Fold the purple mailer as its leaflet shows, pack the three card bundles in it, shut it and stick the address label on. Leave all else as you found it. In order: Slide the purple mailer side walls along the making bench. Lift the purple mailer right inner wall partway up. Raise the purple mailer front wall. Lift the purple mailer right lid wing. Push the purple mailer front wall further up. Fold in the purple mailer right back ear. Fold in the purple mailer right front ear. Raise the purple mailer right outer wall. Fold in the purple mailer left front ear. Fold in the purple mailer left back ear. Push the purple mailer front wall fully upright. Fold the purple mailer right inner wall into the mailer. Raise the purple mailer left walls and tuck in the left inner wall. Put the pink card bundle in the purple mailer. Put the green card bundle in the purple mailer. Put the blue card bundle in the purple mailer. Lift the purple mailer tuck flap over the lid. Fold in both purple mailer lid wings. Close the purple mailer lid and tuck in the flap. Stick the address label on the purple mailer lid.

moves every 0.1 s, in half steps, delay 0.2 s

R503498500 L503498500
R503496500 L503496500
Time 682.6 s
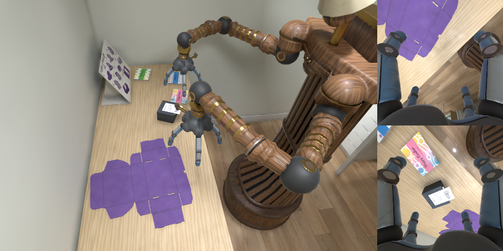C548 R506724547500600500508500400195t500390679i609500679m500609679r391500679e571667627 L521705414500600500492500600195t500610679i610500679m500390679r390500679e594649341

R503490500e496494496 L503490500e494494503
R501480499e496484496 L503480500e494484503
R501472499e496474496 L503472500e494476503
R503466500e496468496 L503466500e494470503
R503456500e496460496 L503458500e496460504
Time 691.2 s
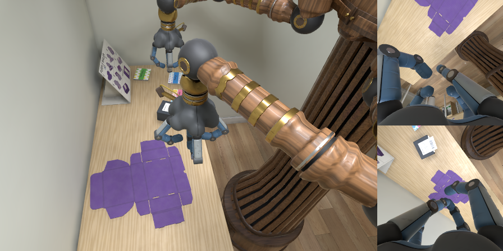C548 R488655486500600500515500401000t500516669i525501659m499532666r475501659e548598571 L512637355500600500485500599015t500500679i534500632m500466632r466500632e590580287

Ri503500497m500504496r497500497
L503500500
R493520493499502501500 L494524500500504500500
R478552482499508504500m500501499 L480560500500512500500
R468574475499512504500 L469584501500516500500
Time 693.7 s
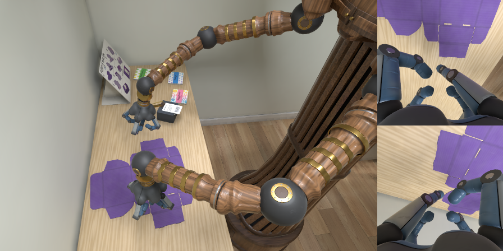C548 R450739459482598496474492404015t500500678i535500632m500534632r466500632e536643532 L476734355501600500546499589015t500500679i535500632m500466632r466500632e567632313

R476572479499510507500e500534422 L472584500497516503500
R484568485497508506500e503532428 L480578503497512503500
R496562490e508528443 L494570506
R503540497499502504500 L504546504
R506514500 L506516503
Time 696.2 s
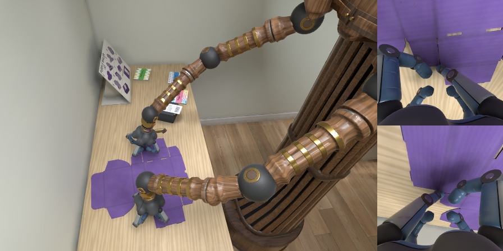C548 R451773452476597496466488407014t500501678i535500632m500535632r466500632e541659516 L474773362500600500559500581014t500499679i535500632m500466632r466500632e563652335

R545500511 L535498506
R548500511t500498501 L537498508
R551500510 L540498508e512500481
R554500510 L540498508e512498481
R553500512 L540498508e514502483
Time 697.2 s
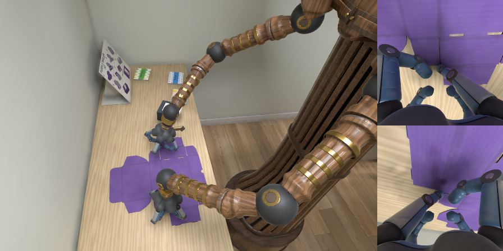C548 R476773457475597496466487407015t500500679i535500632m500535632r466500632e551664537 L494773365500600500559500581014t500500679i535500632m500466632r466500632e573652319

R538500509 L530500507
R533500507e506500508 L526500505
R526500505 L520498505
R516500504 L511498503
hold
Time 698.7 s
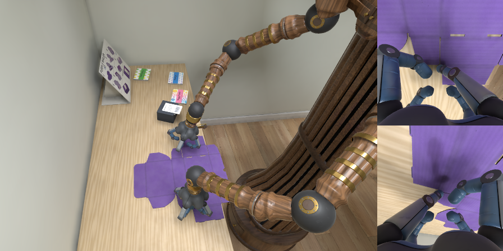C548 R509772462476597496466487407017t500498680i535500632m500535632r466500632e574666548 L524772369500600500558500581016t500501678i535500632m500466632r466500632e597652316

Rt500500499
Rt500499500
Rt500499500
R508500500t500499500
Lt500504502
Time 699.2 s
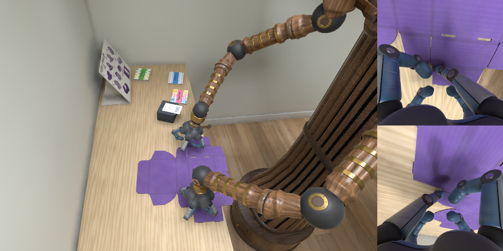C548 R512773462476597496467488407015t500500679i535500632m500535632r466500632e580665548 L527773370500600500558500582012t500497677i535500632m500466632r466500632e603652317

hold
Rt500501500 Lt500505503
hold
Lt500505503
Rt500499501 L501498501
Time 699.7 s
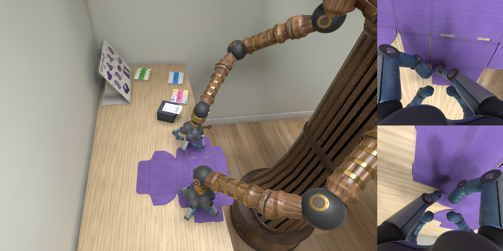C548 R513773462476597496467488407014t500501678i535500632m500535632r466500632e580666548 L528773370500600500558500582013t500498678i535500632m500466632r466500632e604653317

Rt500498501 Lt500506503e511526508
Le527548512
Le534556516
Rt500498501 Le533556521
Le530554524
Rt500498502 Le529552528
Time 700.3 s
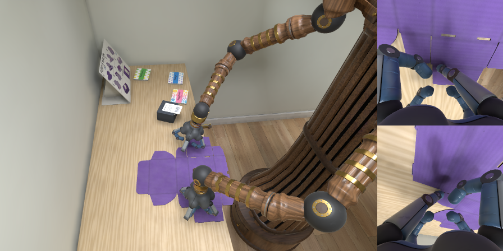C548 R513773462476597496467488407014t500501678i535500632m500535632r466500632e580666548 L528772370500600500558500582016t500501679i535500632m500466632r466500632e609660318

Rt500497502 Le527550532
Lt500502501e527548535
Rt500499500 Le526548536
Rt500496502 Le523544539
Lt500501501e520542539
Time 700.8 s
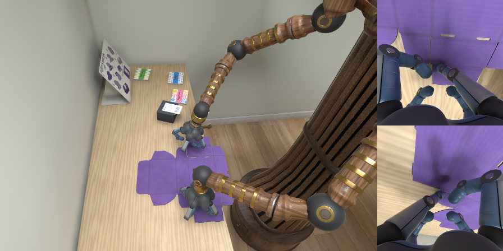C548 R513773462476597496467488407014t500501679i535500632m500535632r466500632e580666548 L528772370500600501558499582016t500501679i535500632m500466632r466500632e618674325

Rt500496502 Le518538542
Le518536545
Le515532545
Le513530544
Le512528545
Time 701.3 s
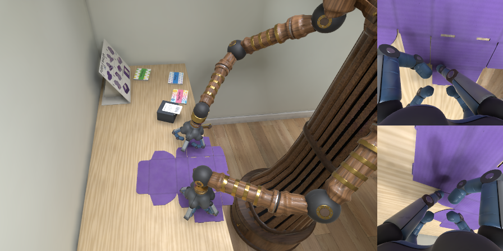C548 R513773462476597496467488407015t500500679i535500632m500535632r466500632e580666548 L528772370500600501558499582015t500501679i535500632m500466632r466500632e625686335

Le509526545
Lt500503501e508522544
Le506518542
Lt500502501e505516541
L501500499e503514540
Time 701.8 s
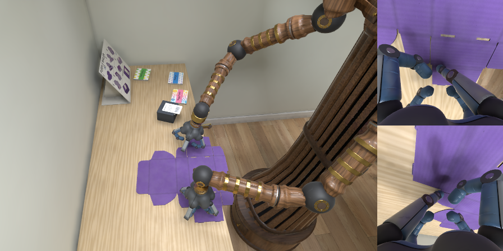C548 R513773462476597496467488407015t500500679i535500632m500535632r466500632e580666548 L528772370500600501558499582015t500500679i535500632m500466632r466500632e630694347

Rt500496502 Le502512538
Le501510537
Le499510535
Le498508534
Le499506533
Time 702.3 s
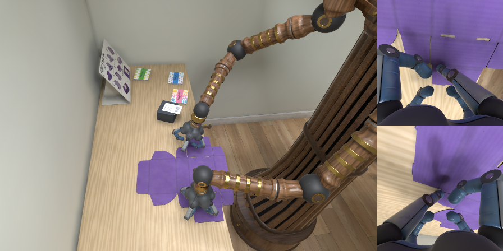C548 R513773462476597496467488407015t500500679i535500632m500535632r466500632e580666548 L528772370500600501558499582015t500501679i535500632m500466632r466500632e632698358

Le498504531
Lt500501500e496504530
Le495502528
Le496502527
Le496502527
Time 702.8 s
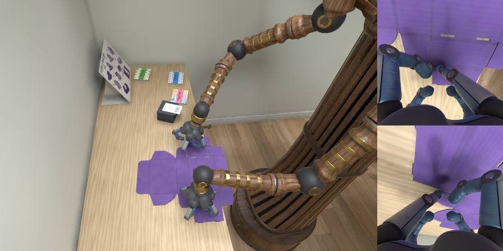C548 R513773462476597496467488407015t500500679i535500632m500535632r466500632e580666548 L528772370500600501558499582015t500500679i535500632m500466632r466500632e632700367

hold
L500500497
L501500496t500501501
hold
hold
Lt500502501
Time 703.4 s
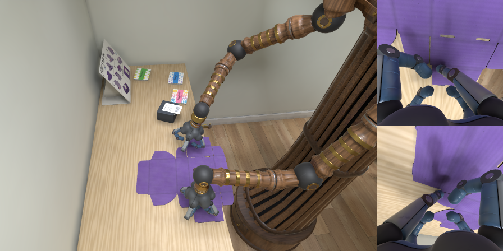C548 R513773462476597496467487407015t500500679i535500632m500535632r466500632e580666548 L528773370500600500558500581014t500500678i535500632m500466632r466500632e633701372

Re513518493
Rt500496502e532540490
Re544552487
Re545554482
Re543552478
Re545550474
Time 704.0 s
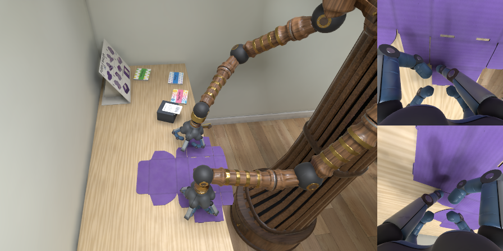C548 R513773462476597495467487407016t500499679i535500632m500535632r466500632e586673547 L528773370500600500558500581014t500500678i535500632m500466632r466500632e633701372

Re545548471 Lt500503502
Rt500498501e542544468
R503500497e540542464 L500500497
Re540542461
Re539538460
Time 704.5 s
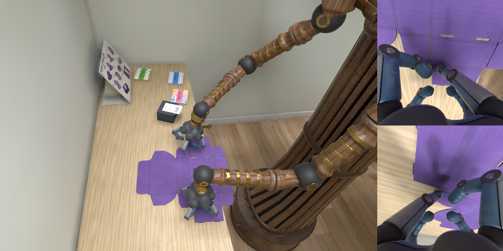C548 R513773462476597495467487407016t500499679i535500632m500535632r466500632e601688540 L528773370500600500558500582014t500500679i535500632m500466632r466500632e633701372

Rt500499500e538534458 Lt500504502
Re536532457
Rt500501500e533530457
Rt500500501e530526457
Rt500501500e528522457
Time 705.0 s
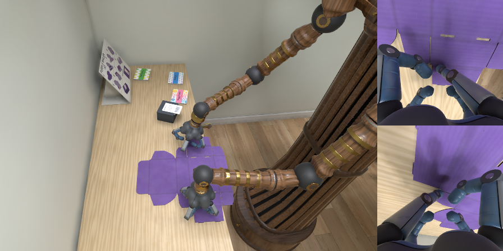C548 R513773462476597495467487407017t500498679i535500632m500535632r466500632e610696531 L528772370500600500558500582015t500500679i535500632m500466632r466500632e633701372

Re525518457
Rt500498500e523516459
Rt500499500e521514461
Re518512464
Re514508466 Lt500504501
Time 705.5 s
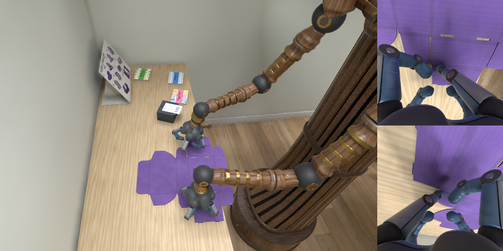C548 R513773462477597495467487407015t500500679i535500632m500535632r466500632e619702520 L528772370500600500558500582015t500500679i535500632m500466632r466500632e633701372

Re512506470
R501500499t500501500e509506473
Re508506474
Re507504476
Re505502477 Lt500502501
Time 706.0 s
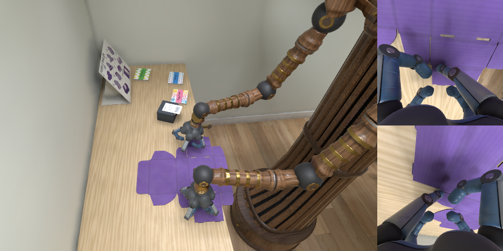C548 R513773462476597496467488407015t500500679i535500632m500535632r466500632e624705509 L528773370500600500558500582016t500501678i535500632m500466632r466500632e633701372

Re505502480
Re504502482
Lt500502502
Rt500499500
hold
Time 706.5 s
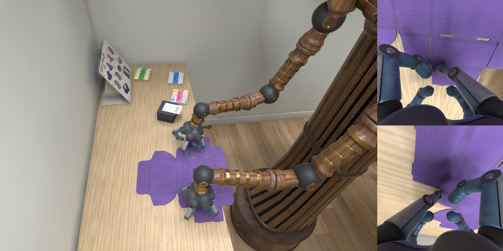C548 R513773462476597496466488407014t500501679i535500632m500535632r466500632e626706505 L528773370500600500558500582016t500501678i535500632m500466632r466500632e633701372

Lt500503502
hold
Lt500504502
L500498497
Rt500499501 L497492497
L490486496
L474484492t500501500
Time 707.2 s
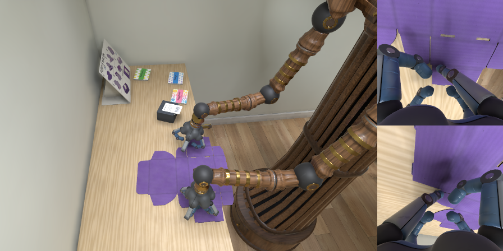C548 R513773462476597496466488407015t500500678i535500632m500535632r466500632e627706504 L528772370500600500558500582015t500500679i535500632m500466632r466500632e633701372

R501500501 L463490489t500497499
R499500504 L459502491t500497498
R496500507 L465508494
R499502507 L483510497t500499499
L500510503
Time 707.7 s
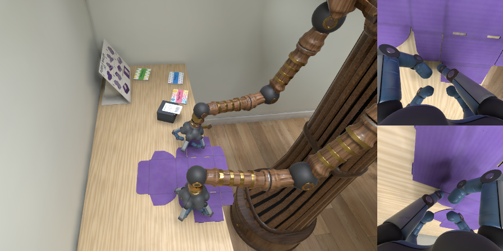C548 R513773462476597496467488407015t500500679i535500632m500535632r466500632e627706504 L520771368500600500558500582016t500501679i535500632m500466632r466500632e625697370

R507502501 L514506511
R511500500 L521500515
R510500498t500497502 L524498510
Rt500497502 L524500504
R503502497 L524500501
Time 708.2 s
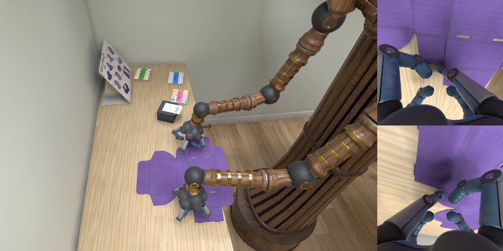C548 R513773463476597496466488407014t500501678i535500632m500535632r466500632e627707504 L520773369500600500558500582015t500500678i535500632m500466632r466500632e625697371

R504502496t500499500 L525500500
R504502496t500500499 L524500498
Rt500498500 L520500500t500501501
Rt500495502
R501500499
